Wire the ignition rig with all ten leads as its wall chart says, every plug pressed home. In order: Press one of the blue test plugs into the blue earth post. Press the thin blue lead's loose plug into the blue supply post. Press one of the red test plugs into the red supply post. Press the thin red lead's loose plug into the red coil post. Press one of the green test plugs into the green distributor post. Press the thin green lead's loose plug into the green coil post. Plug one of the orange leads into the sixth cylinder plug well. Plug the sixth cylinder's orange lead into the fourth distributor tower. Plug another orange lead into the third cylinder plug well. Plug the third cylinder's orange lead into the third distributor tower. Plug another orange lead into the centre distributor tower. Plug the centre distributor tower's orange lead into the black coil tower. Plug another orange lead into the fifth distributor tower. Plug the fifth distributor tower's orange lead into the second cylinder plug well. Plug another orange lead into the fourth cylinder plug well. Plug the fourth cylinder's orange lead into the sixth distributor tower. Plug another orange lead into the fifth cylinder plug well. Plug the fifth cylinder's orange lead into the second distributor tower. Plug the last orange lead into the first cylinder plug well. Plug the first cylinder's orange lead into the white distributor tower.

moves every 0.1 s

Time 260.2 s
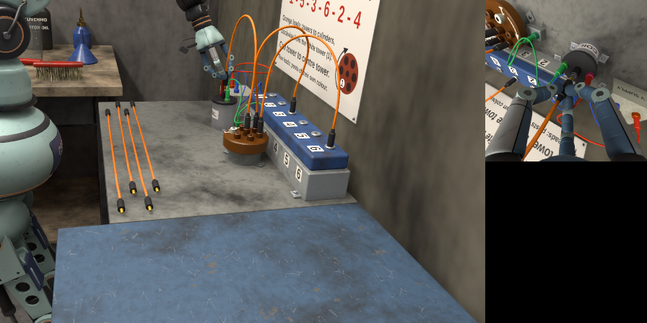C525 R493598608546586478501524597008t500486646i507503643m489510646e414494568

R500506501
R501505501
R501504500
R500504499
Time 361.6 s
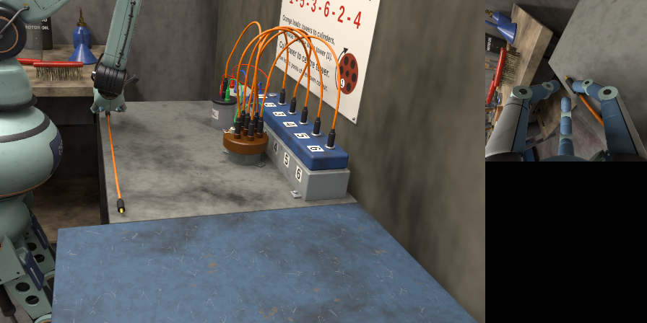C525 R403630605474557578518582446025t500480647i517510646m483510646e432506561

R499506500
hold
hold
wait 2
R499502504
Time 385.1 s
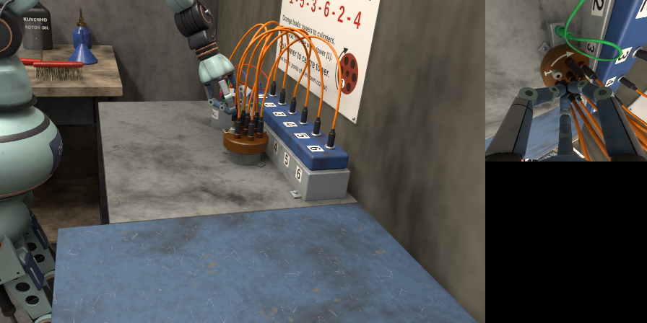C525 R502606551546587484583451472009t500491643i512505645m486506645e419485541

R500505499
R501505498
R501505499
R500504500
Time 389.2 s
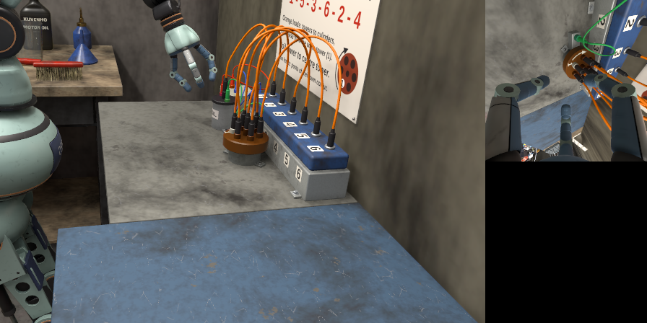C525 R477589556547587484582450471061t500462646i534520647m467519646e396472537

R457495497i498499500
R463509498
R473517499
R483514500
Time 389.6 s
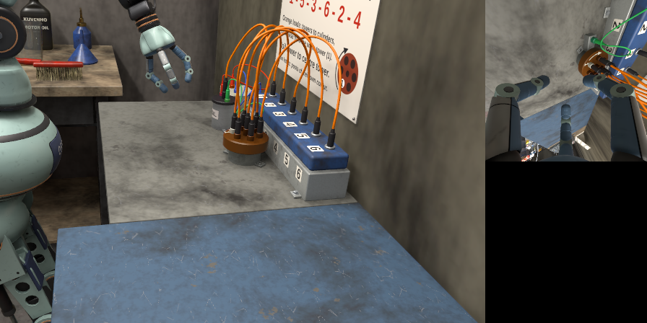C525 R462593555547587484582451471060t500462646i533519647m467519646e388469535

R489507500
R494502500
hold
hold
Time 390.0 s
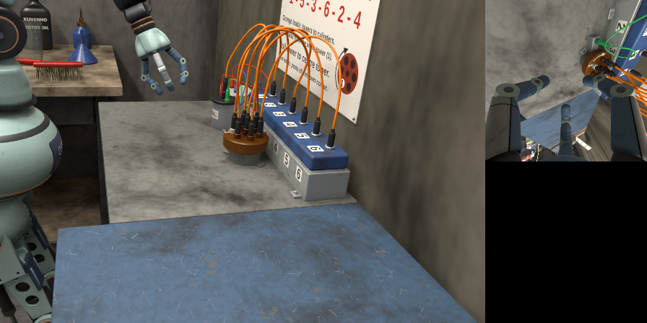C525 R460593555547587484582451471060t500462646i533519647m467519646e388469535

hold
hold
hold
hold
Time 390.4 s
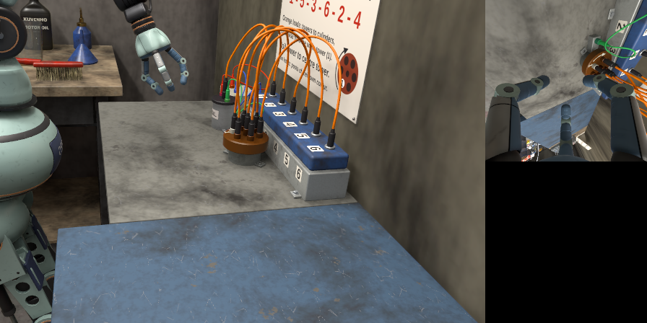C525 R460594555546587484582451471060t500462646i533519647m467519646e388469535

hold
hold
hold
hold
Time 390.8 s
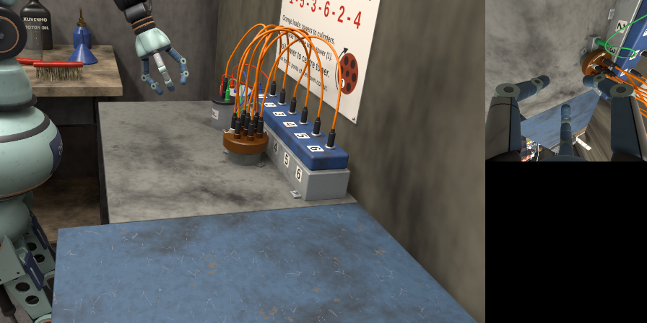C525 R460594555546587484582451471060t500462646i533519647m467519646e388469535

done
